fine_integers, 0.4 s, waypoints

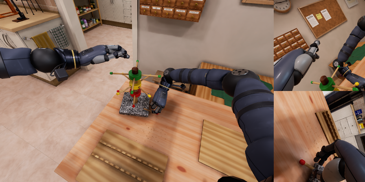R 510 -186 51, 7 38 -92, -95 30 5, 14, tips 15 32 124, 24 62 125, 7 61 125, -10 40 66, -21 39 60. L 522 -1 367, 13 -62 -77, -34 70 -63, 0, tips 56 -104 75, 21 -106 124, 4 -106 126, -12 -107 122, -32 -102 104. Base. Head -10 47. Camera 129 -14 644, 67 -11 -73, -17 -99 0
51048,-18639,5067,-16597,22870,3893,1434,1538,3218,12410,2402,6164,12543,670,6142,12510,-973,3984,6571,-2141,3894,5963,52158,-133,36655,-5779,28935,-10624,0,5565,-10358,7474,2130,-10605,12410,402,-10642,12557,-1234,-10672,12165,-3163,-10220,10361,0,0,0,-1692,8191

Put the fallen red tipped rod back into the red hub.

51202,-18161,4024,-16749,22762,3910,930,1537,3417,12359,2353,6011,12493,621,6043,12458,-1013,4021,6534,-2041,3894,5963,52176,-127,36634,-5782,28937,-10627,0,5579,-10379,7484,2074,-10642,12395,399,-10629,12558,-1230,-10659,12168,-3194,-10366,10327,2,0,4,-1686,8193
